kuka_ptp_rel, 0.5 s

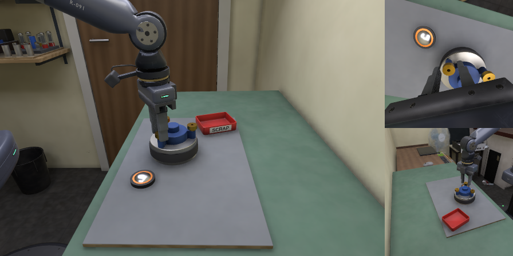R joints 12 43 74 0 62 -23, 565 -106 96, 1 0 -100, -19 98 0, 36. Torso joints 480. Camera 496 -613 365, 25 85 -46, 95 -30 -3

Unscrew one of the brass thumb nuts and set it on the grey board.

PTP_REL {A1 0.00, A2 0.09, A3 -0.04, A4 -0.10, A5 0.08, A6 58.19}
